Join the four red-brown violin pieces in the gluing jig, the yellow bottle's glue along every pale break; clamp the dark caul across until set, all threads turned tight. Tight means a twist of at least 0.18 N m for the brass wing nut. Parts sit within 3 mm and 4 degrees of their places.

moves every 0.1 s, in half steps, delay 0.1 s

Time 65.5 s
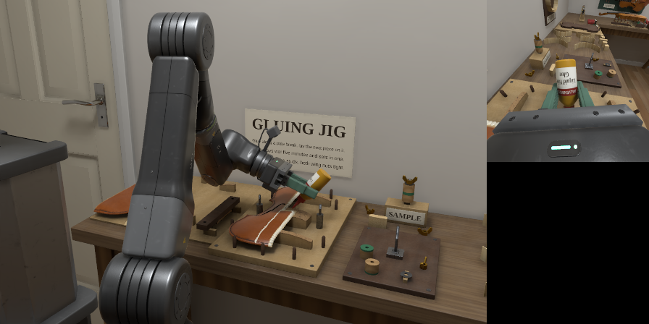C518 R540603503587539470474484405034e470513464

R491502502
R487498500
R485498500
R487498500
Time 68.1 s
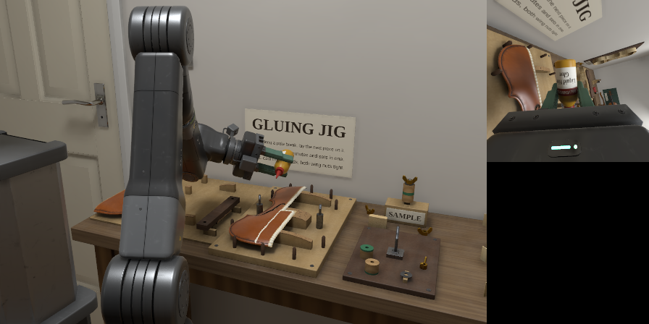C518 R525593525596529505530407480034e462510460

R465508556418450482500
R463510556419448478500
R463514554420448474500
R466518553421450473500
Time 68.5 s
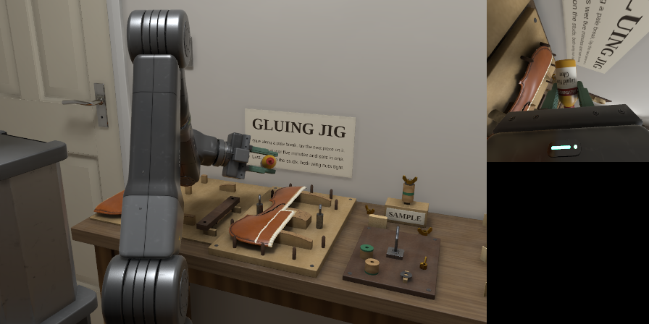C518 R518595538593527525513412547034e460511463

R466520553424452469500
R467522549427452466500
R471526542433454466500
R476526533441460468500
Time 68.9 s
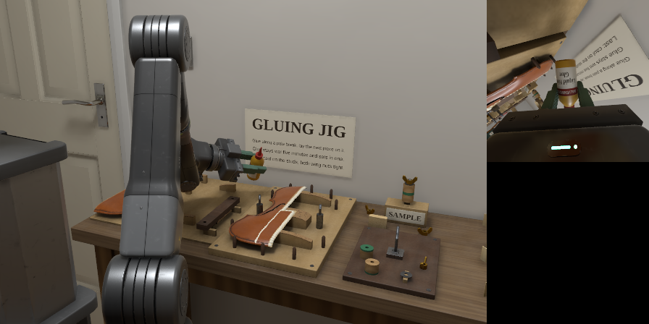C518 R510599549587526542473454584034e460514467

R483528524452468473500
R487530515463474479500
R494532505477484487500
R498534499489492495500
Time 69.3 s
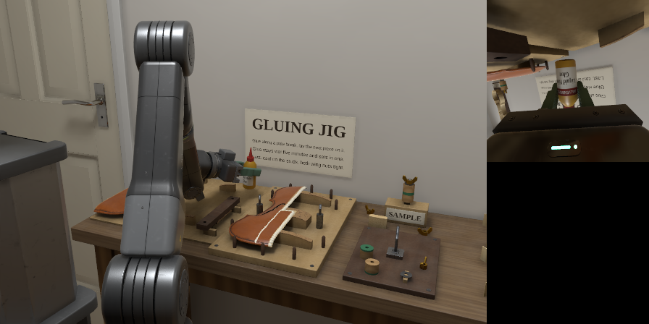C518 R506607555580527554445497583034e462517472

R501530498
R501522498
R501512498
R501502498502500501522
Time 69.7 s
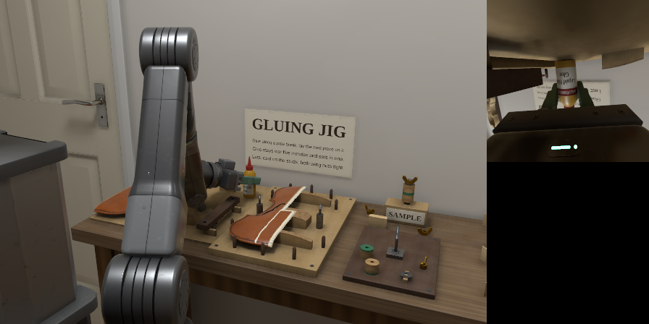C518 R506613555579528555443500582034e463519476

hold
hold
hold
hold
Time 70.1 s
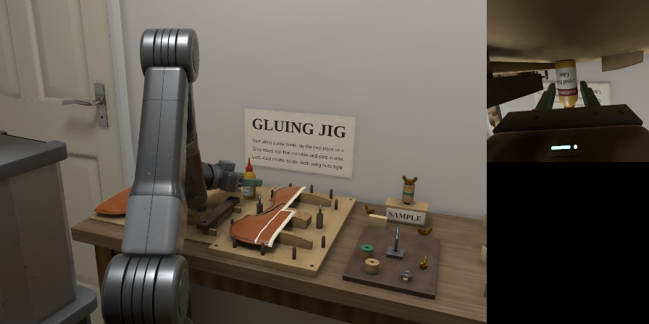C518 R506613555579528555443500582057e463520476

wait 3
R485494487
R470490475
R456486466
R452484465498500499493
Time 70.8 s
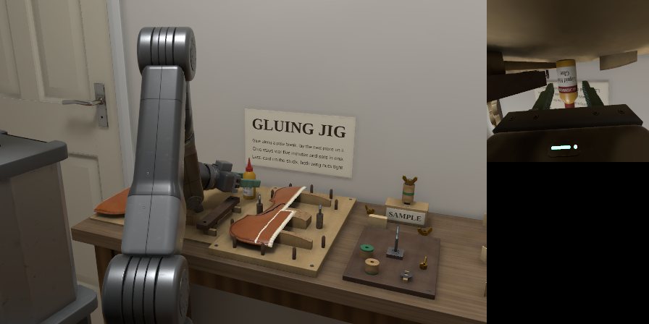C518 R503612553579528555443499582056e461518474

R444484465493498504500
R437484461485494510500
R416480459471486521500
R398478456460482530500
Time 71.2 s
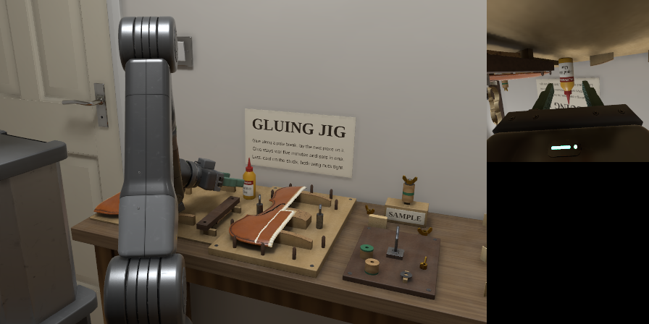C518 R491609546577533555441502581056e454513466

R390478455454480535500
R389480459452478536500
R388484461449478537500
R390488462448476537500
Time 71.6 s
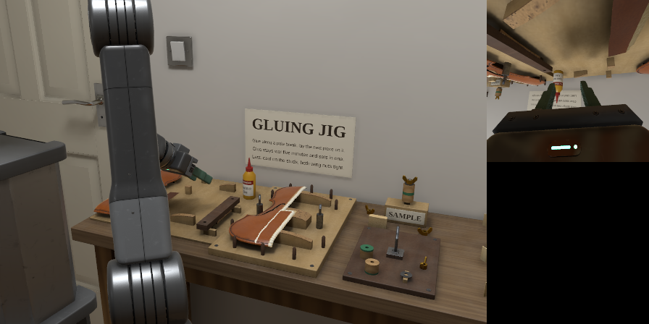C518 R468605537557566549428511569049e447504444

R395498461448476537500
R402508463448478537500
R424520469455480533500
R454534478465484525500
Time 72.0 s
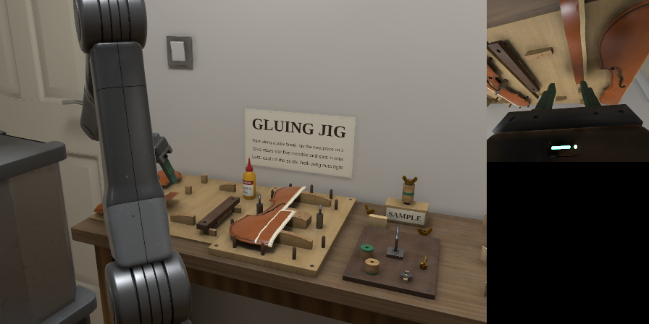C518 R445604529529592527415512551049e446502438

R481540486479492515500
R498532493490498507500
R503520497
hold
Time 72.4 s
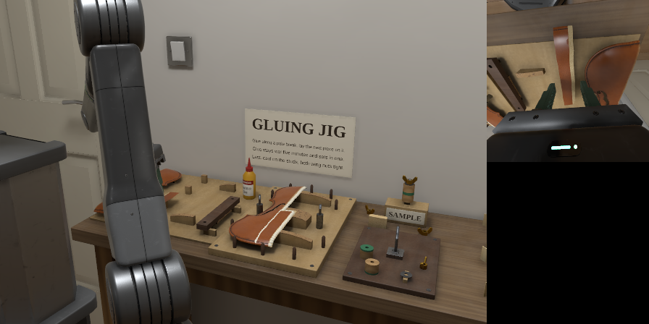C518 R439611526515598512410508542049e444504443

hold
hold
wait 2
R502510499501500498500
R503522497
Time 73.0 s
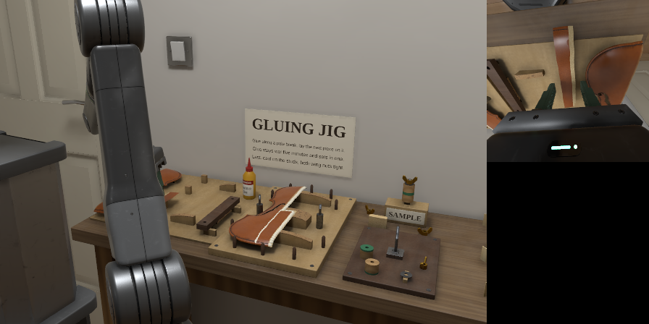C518 R439612526515598512410508542049e444504444

R503530497499500498500
R505528497
R505522497
R503514497
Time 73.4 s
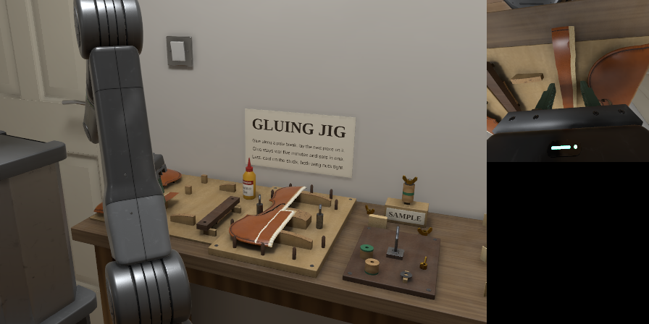C518 R439618526516598511410510542049e442505447

hold
R501502498
R502500499500500500478
hold
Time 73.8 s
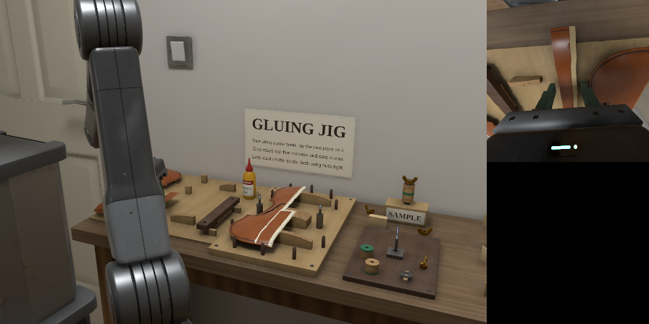C518 R440620526516598512410510542049e442505448

hold
hold
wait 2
R501498498502500501493
hold
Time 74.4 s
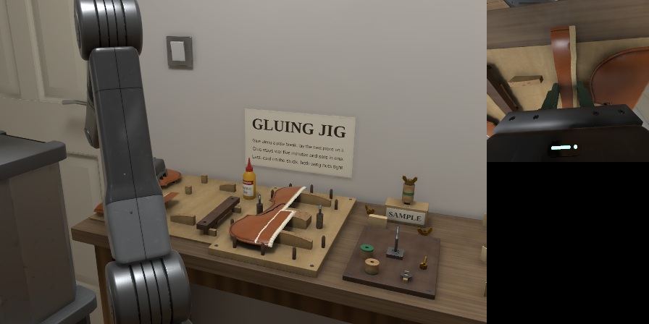C518 R440620526516598512410510542034e442505448

R501498498500500500500
hold
hold
R501480498
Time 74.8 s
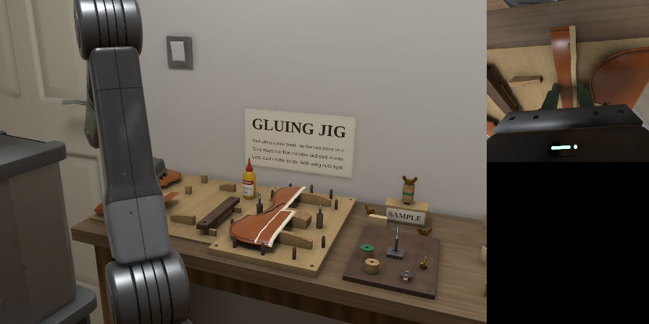C518 R440620526516598512410510542034e442505448

R504458501
R515438504
R532428513
R558430523
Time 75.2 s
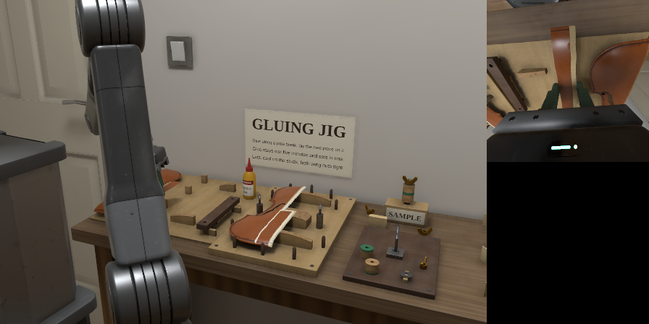C518 R442610527516598512410510542034e444504444

R579440529500504500500
R582458526499526502500
R572470519501552504500
R559482513500564506500
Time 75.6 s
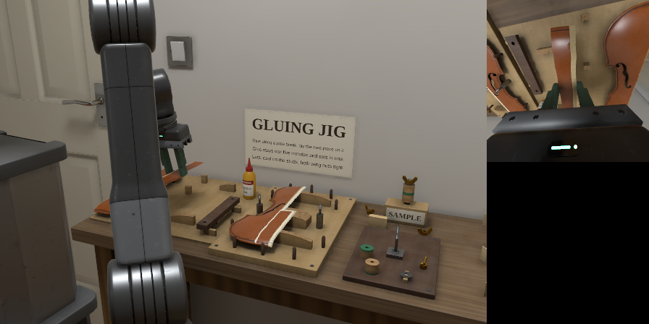C518 R457599532516598510416509554034e449503442

R552486509500566506500
R548490508500566506500
R544490505500568506500
R543492504500568506500
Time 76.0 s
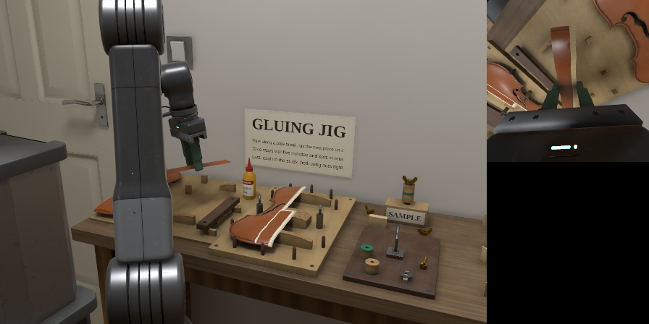C518 R468596535514599502451505587034e452504447

R543492504501566504500
R541494502499566504500
R540496499498566506500
R540496499498566506500
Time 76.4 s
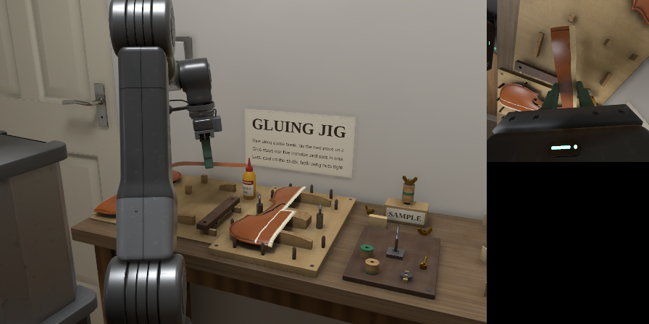C518 R478595536509600495505504600034e457506453

R540494499499566504500
R540496499499566504500
R540496499496566505500
R540496499496566505500
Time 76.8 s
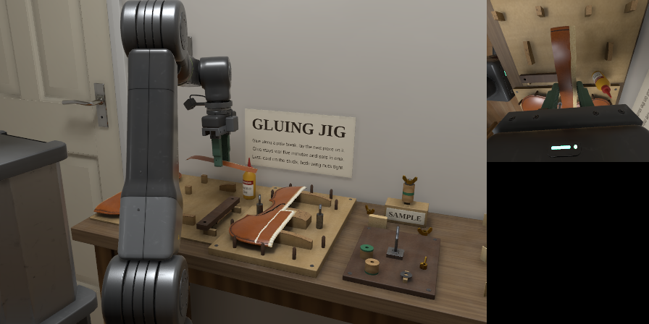C518 R485594536503600492546506588034e460507455

R540498497496566505500
R541498495496566505500
R543498496494566505500
R543500496494566505500
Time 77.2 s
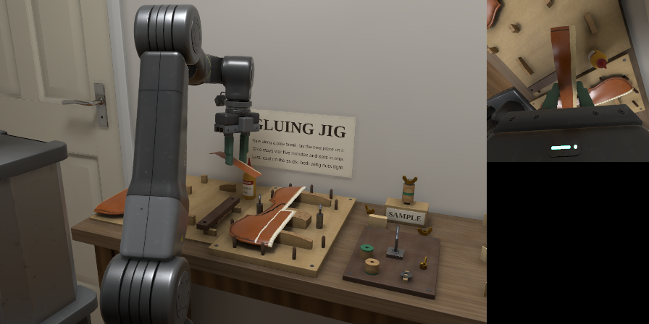C518 R494594536494599490582511556034e465509458

R543502494493566504500
R546500493493566504500
R548500491492566506500
R553502490492566506500
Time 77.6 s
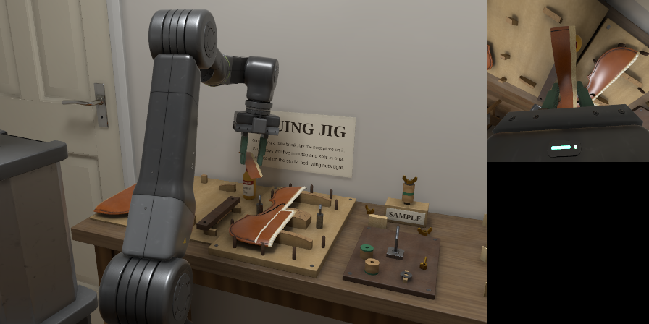C518 R504595535485598489598516509034e471511461

R558506488492564506500
R571510485492556506500
R583516481494544505500
R586524475497526503500
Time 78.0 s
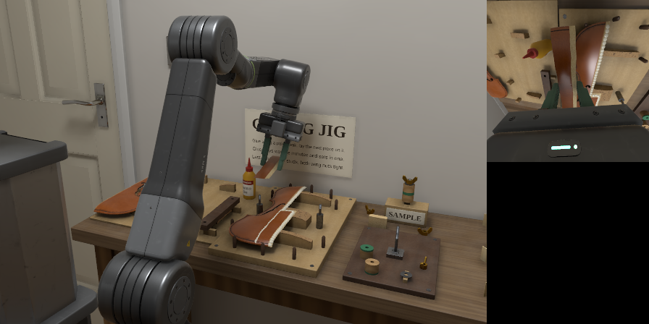C518 R520597532475597493590520462034e482515463

R579532471
R561538476
R538540484
R515534492
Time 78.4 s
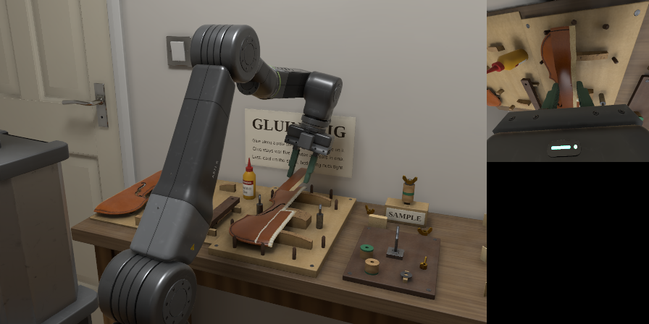C518 R533604527474596493588521458034e489518465

R503526497
hold
R498502499
hold
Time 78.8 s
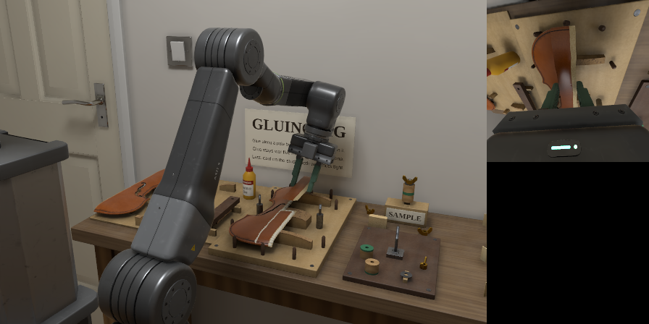C518 R534609527474596493589521458034e491519466

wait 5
R498498499
hold
hold
hold
R497510497499500498500
R497518495497500495500
R497522495
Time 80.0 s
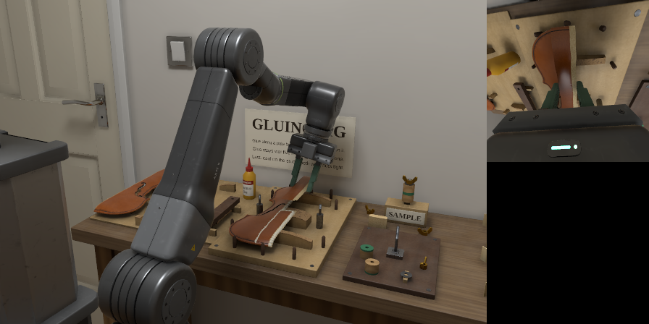C518 R534609527475597493589520458034e490519466

R499520498499500498500
R499518498
R499514498
R501508498
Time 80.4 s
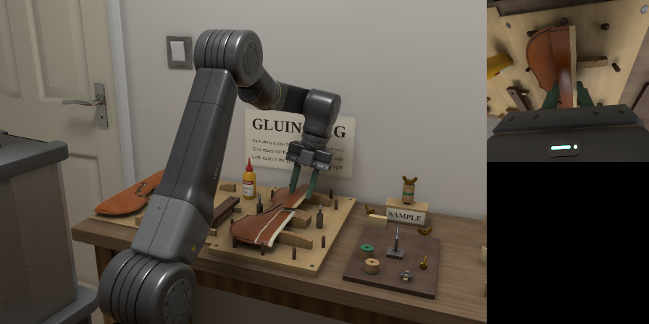C518 R534614526477597491589517458034e490520467

R500502500500500500510
R500502500500500500508
hold
hold
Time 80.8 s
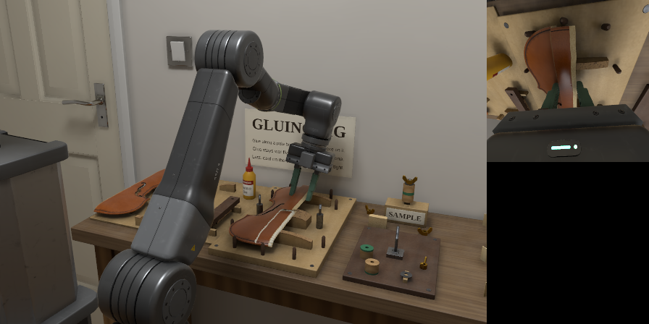C518 R534615526477597492589518458039e491520468

hold
R499500498
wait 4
R501480496
R504458495498498499514
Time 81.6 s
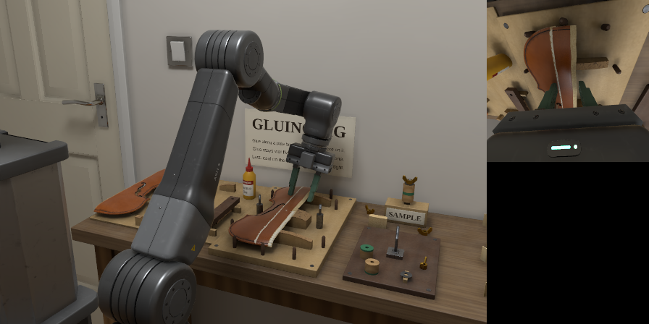C518 R534615526477597492589518458042e491520468

R499434498493486494500
R487422502484472489500
R459418513474454482500
R433424524464436475500
